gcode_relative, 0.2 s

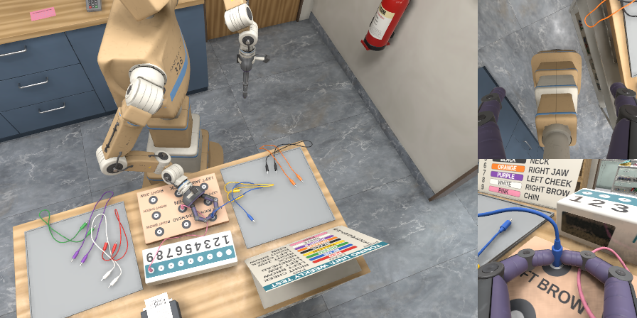R 235 -521 39, 70 -66 -27, -69 -73 -2, 5, tips 0 -11 129, 0 10 131. L 347 -19 266, 0 0 -100, 0 -100 0, 126, tips 0 75 146, 0 -74 147. Base. Camera 293 -951 1310, 3 48 -88, 100 1 3

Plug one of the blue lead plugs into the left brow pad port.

T1 G91 G1 X0.3 Y-0.2 Z-0.9 A0.0 B0.0 C0.0 S0.0
T1 M100 (thumb) 0.0 -11.2 6.3
T1 M100 (index) 0.0 15.9 10.3
